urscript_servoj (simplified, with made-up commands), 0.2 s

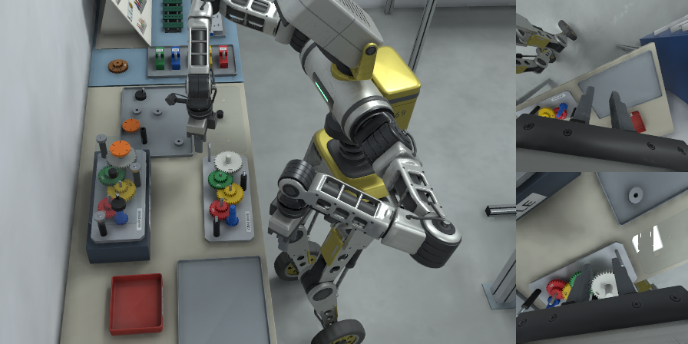R joints 103 42 -113 116 -87 73 102, 385 -149 972, 0 1 -100, -51 -86 -1, 33. L joints 133 77 -114 122 -73 101 -9, 333 325 1122, 0 0 -100, 80 59 0, 26. Torso joints 465. Base. Camera 726 1016 2261, -27 -60 -76, -93 36 5
right: servoj([1.7988, 0.7273, -1.9760, 2.0227, -1.5218, 1.2654, 1.7846])
right: rq_move(180)
left: servoj([2.3265, 1.3437, -1.9912, 2.1263, -1.2692, 1.7551, -0.1584])
left: rq_move(195)
set_torso([0.465])
set_base([0.000, 0.000, 0.0000])

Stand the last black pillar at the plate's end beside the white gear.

right: servoj([1.7807, 0.8017, -1.9853, 1.9108, -1.5174, 1.2722, 1.5989])
